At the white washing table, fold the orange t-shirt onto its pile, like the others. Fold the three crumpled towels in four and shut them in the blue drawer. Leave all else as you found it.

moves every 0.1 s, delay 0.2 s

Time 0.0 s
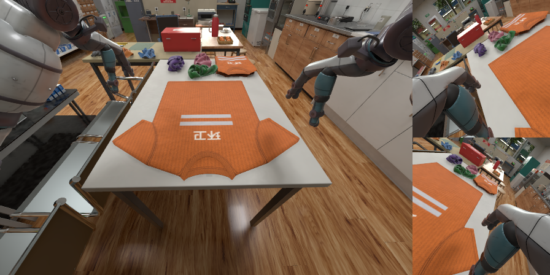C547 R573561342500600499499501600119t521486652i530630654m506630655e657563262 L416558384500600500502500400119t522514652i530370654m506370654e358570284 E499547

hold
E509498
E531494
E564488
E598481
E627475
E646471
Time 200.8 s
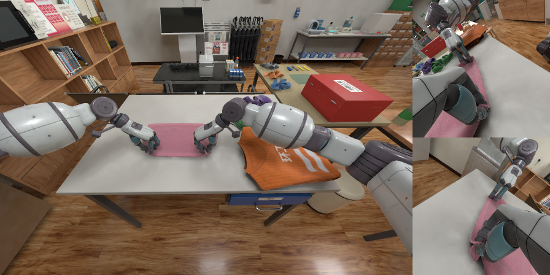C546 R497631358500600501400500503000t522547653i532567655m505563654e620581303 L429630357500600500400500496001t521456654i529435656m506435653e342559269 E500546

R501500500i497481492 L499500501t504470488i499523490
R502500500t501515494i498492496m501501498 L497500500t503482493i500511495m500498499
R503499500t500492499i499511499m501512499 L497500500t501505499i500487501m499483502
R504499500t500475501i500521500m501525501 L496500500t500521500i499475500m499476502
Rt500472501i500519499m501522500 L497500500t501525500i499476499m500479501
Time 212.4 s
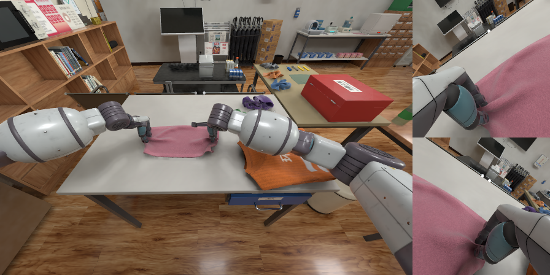C546 R507633381500600500503500600006t522540654i530565655m506568655e612586306 L419632382500600500500500400008t521465654i530439655m506435655e342560270 E500546

R500504500t503531489i499479492 Lt503474493i499514494m500505497
Ri499479491 Lt504468489i498518492m501508496
Rm501494497
Rt504530489i502479491m501494498
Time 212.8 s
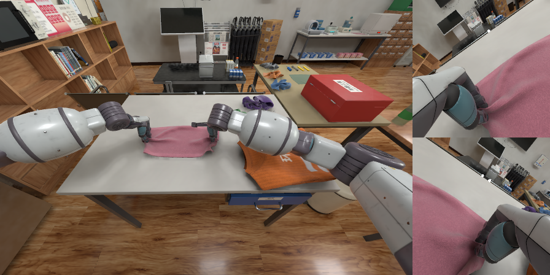C546 R507633381500600500503500600000t522544654i529564655m505565653e612586306 L419632382500600500500500400003t520463654i530442653m506438653e342560270 E500546

hold
Li497514494m500505498
hold
hold
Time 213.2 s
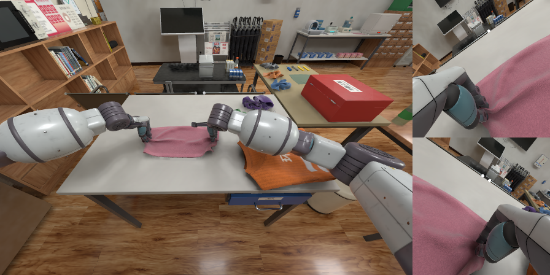C546 R507633381500600500503500600000t521545654i527565655m506565653e612586306 L419632382500600500500500400000t521461653i532443653m507440652e342560270 E500546

Lt505469490i501516493m500505498
hold
L499504501
R501505500 Lm500506497
Ri502478491 L499504501t505469489
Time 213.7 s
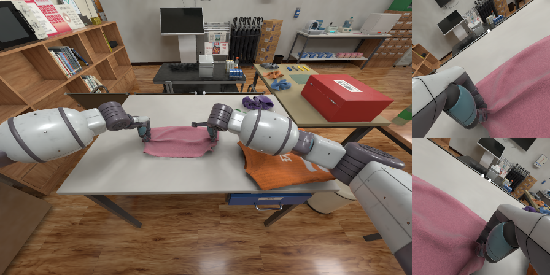C546 R507633381500600500503500600000t520545654i526565655m506565653e611586306 L419632382500600500500500400000t519461654i528441653m506440653e342560270 E500546

hold
Rm501493497
R500504500
Rt503530488
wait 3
L499503501
hold
L499504501
hold
Lm501506497
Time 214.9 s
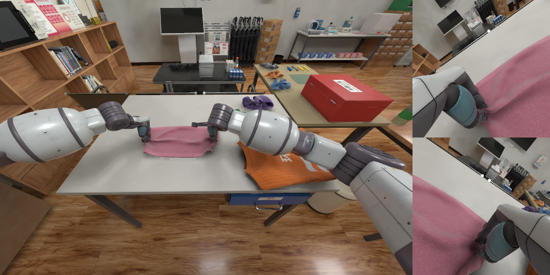C546 R507633381500600500503500600000t522544654i530564655m506564653e612586306 L419632382500600500500500400000t519461653i528441653m505440653e342560270 E500546

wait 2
R499502500 L499501501
R499498500 L499498501
R499492500500499500500 L499493501
R499486501500498500500 L499487500
R500481501 L499482500
R500479501501499500500 L500480500501499499500
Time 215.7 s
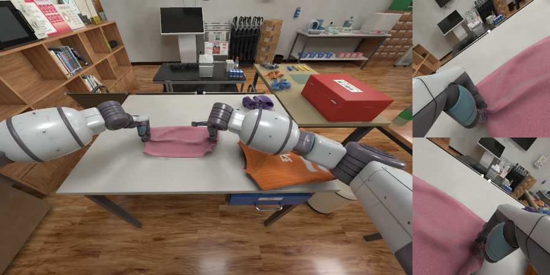C546 R507632381500600500503500600000t522544654i530564655m506564653e612586306 L419630381500600500500500400000t519460653i528441653m506440653e342559269 E500546

R500478501502499500500e502489504 L500479501502499499500
R500479501502499500500e503488504 L500479501503500500500
R500478501502500500500 L500479502503500500500
R500478502503500500500 L500479502503500500500
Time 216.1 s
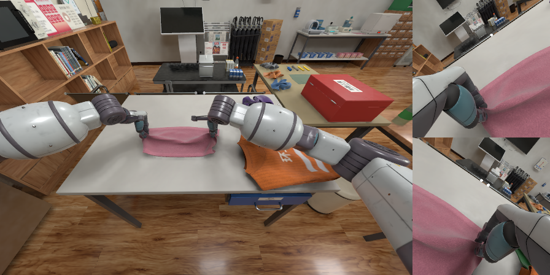C546 R507624381500600501501499600000t522544654i530564655m506564653e612582307 L418623382500600501501501400000t519460653i528441653m506440653e341557268 E500546

R500478503503500500500 L500479502503500500500
R500479503503499500500 L500479502503500500500e498492498
R500479503503499500500 L499479503503500500500e498489499
R501479503503500500500 L499478504503500500500e498491499
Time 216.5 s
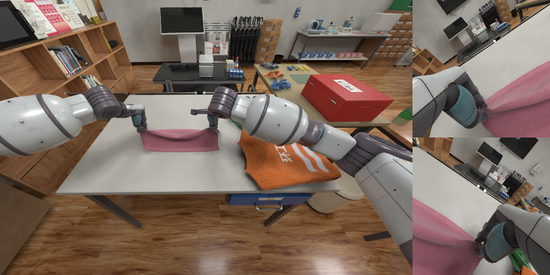C546 R507615382500600505501495600000t522544654i530564655m506564653e613579309 L418614383500600506501506400000t519460653i528441654m506440653e340555267 E500546

R501479504503500500500 L500479503503500500500
R500479505503500500500 L500478504503500500500
R500480505 L500480504503500500500
R500483504502499500500e500490503 L500483504
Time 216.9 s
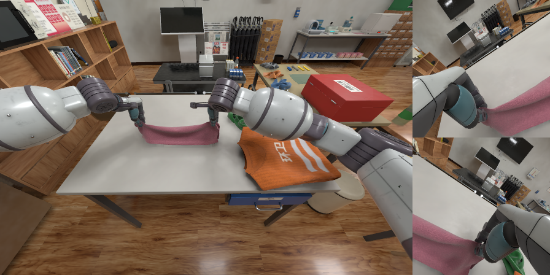C546 R507606384500600510500490600000t522544654i530564655m506564653e613575310 L418605384500599510501510401000t519460653i528441654m506440653e339552267 E500546

R500487503502499500500e501491502 L500486503502500500500
R501492502 L500490502
R500496501501500500500
hold
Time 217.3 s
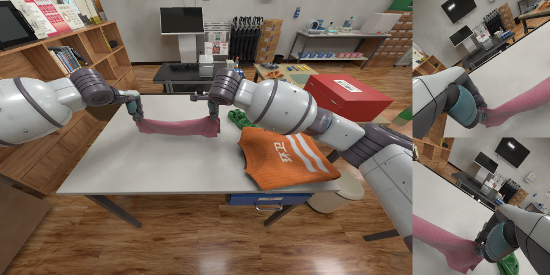C546 R507599386500599513499487599000t522544654i530564655m506564653e613572311 L418598386500599513501513401000t519460653i528441654m506440653e339550267 E500546

L500500500
R500500500
hold
hold
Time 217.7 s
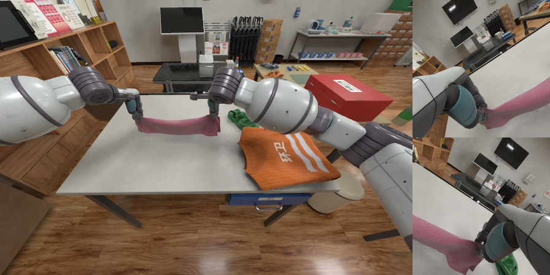C546 R507598386500599514499486599000t522544654i530564655m506564653e613572311 L418597386500599514501514401000t519460653i528441654m506440653e339550267 E500546

hold
hold
hold
hold
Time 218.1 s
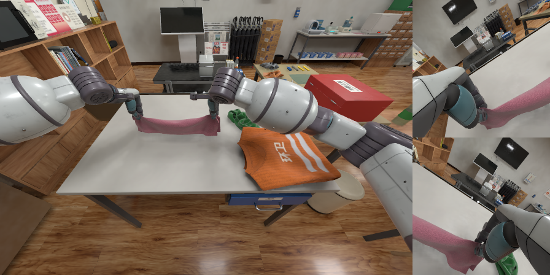C546 R507598386500599514499486599000t522544654i530564655m506564653e613572311 L418597386500599514501514401000t519460653i528441654m506440653e339550267 E500546

hold
hold
hold
hold
